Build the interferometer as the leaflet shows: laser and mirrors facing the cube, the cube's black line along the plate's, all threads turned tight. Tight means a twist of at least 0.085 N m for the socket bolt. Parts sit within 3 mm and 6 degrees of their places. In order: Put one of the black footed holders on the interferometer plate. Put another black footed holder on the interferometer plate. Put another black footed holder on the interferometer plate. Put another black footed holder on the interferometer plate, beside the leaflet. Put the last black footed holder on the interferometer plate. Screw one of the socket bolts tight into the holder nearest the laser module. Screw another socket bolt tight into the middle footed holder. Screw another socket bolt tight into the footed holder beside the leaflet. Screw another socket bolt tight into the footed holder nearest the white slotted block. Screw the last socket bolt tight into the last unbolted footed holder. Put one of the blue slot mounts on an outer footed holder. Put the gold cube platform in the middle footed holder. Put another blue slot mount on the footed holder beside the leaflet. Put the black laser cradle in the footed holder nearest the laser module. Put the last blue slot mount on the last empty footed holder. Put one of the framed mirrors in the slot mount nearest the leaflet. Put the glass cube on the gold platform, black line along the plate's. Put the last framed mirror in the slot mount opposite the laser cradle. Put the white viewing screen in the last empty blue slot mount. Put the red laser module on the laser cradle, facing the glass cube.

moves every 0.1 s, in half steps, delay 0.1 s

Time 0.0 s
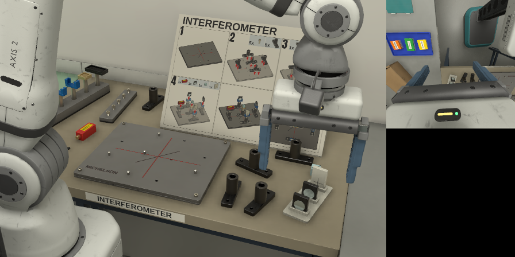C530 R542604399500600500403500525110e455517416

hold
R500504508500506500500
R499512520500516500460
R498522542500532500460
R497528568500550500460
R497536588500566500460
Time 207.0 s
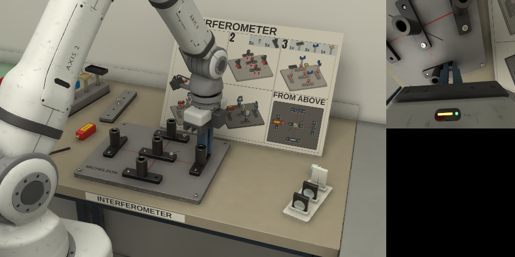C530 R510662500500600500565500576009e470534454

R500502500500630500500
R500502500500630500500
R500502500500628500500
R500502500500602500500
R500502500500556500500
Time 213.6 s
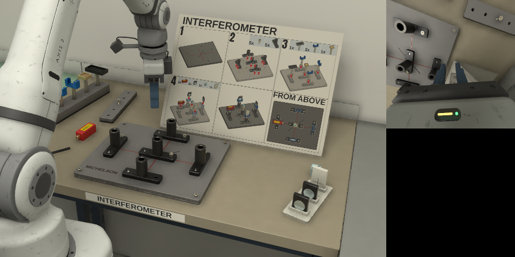C530 R476649539500600499482501598023e453535467

R414528601501392501500
R417526599501396501500
R423526590501404501500
R439524573503422500500
R458520549503446500500
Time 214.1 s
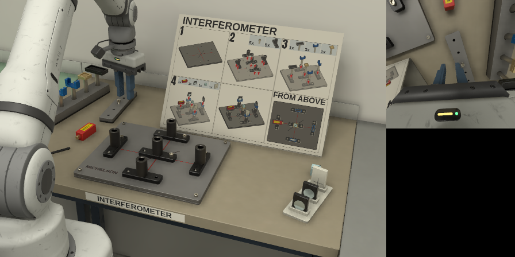C530 R456656563500600499412500548023e444548484

R478512526500470500500
R491504511500488500500
hold
R501498499
hold
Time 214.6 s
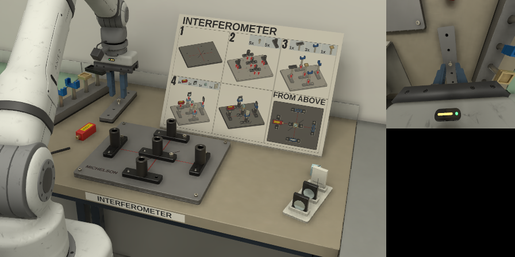C530 R451659568500600500405500530023e441554489

hold
R501506499
R501510499
R501514499
R501514499
R500514497
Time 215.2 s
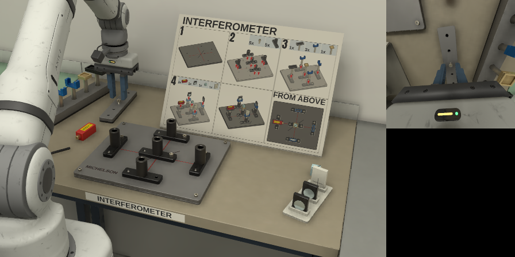C530 R451660568500600500405500530023e442554489

R500514500
hold
R500504500
hold
R499500499500500500477
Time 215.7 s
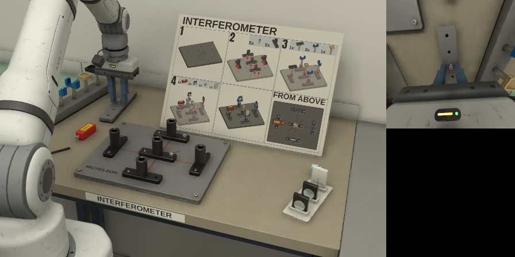C530 R452663568500600500405500530023e442555490

hold
hold
hold
hold
hold
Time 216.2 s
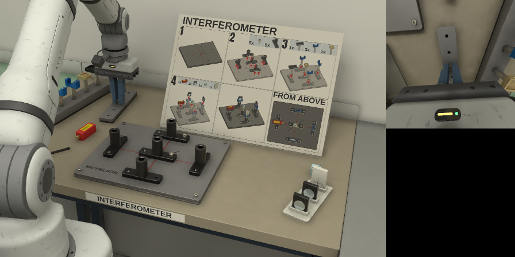C530 R451663568500600500405500530008e442555490

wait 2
R500484500
R501470499
R502462496500498500500
R503466489500492500500
R511470468500476500500
R521474440500456500500
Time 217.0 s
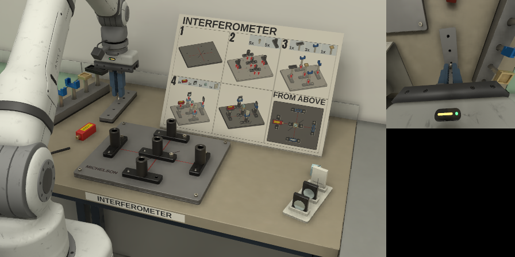C530 R452657567500600500404500528008e442552487

R532476408500434500500
R538478388500420500500
R542480377499412499500
R542482374499410499500
R540484376499408499500
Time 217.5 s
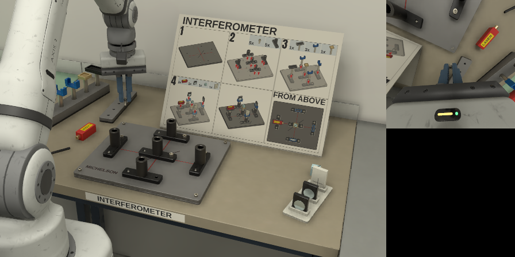C530 R460651544500600501404500472008e445537472

R542486374499408499500
R543488376499408499500
R543490376499408499500
R543492376499408499500
R542494374499408499500
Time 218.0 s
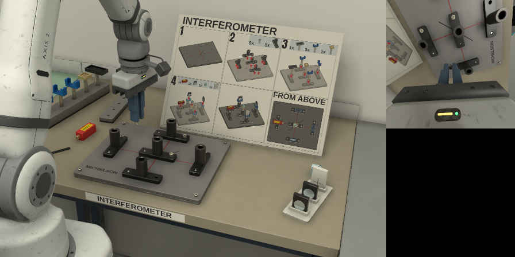C530 R471648513500600501453500412008e447525451

R542498374499410499500
R541504380497412500500
R536512398499424499500
R529518419499440499500
R517526451499462499500
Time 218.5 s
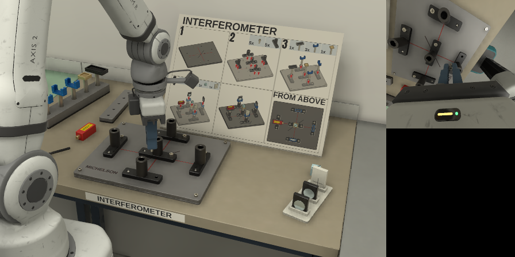C530 R481649483500600501526501403008e448519433

R509532478499482499500
R503536494499494501500
R501532499
R500520500500500500500
hold
